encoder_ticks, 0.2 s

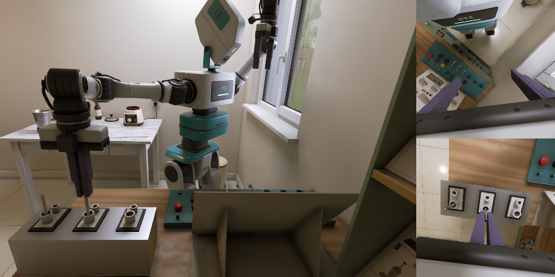R joints 75 106 -68 69 91 -99 15, 216 -733 227, -1 0 -100, 77 63 0, 6. L joints 144 13 -88 73 -40 115 -107, 320 40 546, 0 0 -100, 0 100 0, 128. Torso joints 393. Base. Camera 720 -933 539, -54 78 -33, 81 59 5
2898,3251,1276,2834,3085,924,2217,6,3687,2195,1042,2883,1597,3351,830,128,393,0,0,2048

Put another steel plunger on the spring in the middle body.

2893,3259,1227,2846,3108,973,2220,0,3687,2196,1042,2884,1597,3351,831,128,393,0,0,2048
